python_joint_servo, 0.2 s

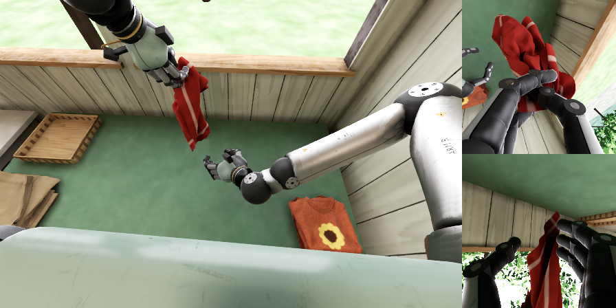R joints 86 22 -127 129 4 -68 5, 447 71 264, 67 49 -56, -65 75 -12, 50, tips 0 -35 145, 23 33 146, 0 33 146, -23 33 147. L joints 129 52 -99 123 -75 10 -10, 531 176 526, 44 -21 -87, 90 13 42, 0, tips 0 -5 140, 23 13 139, 0 -18 151, -23 9 140. Torso joints 890. Base. Head 5 57. Camera 124 5 802, 54 4 -84, 8 -100 0
right.servo_j([1.501, 0.380, -2.219, 2.260, 0.070, -1.183, 0.080])
right.gripper.move(0.050)
right.move_thumb(0.000, -0.035, 0.145)
right.move_index(0.023, 0.033, 0.146)
right.move_middle(0.000, 0.033, 0.146)
right.move_ring(-0.023, 0.033, 0.147)
left.servo_j([2.245, 0.906, -1.731, 2.141, -1.302, 0.175, -0.183])
left.gripper.move(0.000)
left.move_thumb(0.000, -0.005, 0.140)
left.move_index(0.023, 0.013, 0.139)
left.move_middle(0.000, -0.018, 0.151)
left.move_ring(-0.023, 0.009, 0.140)
torso.move(0.890)
base.move(0.000, 0.000, 0.000)
head.move(0.079, 1.000)

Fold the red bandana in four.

right.servo_j([1.587, 0.098, -2.465, 2.158, 0.496, -1.293, 0.095])
right.move_thumb(0.000, -0.034, 0.145)
right.move_index(0.023, 0.032, 0.146)
right.move_middle(0.000, 0.032, 0.146)
right.move_ring(-0.023, 0.032, 0.147)
left.servo_j([2.246, 0.908, -1.730, 2.140, -1.303, 0.177, -0.184])
left.move_thumb(0.000, -0.021, 0.128)
left.move_index(0.023, 0.014, 0.139)
left.move_middle(0.000, 0.010, 0.139)
left.move_ring(-0.023, 0.010, 0.139)
head.move(0.078, 0.998)
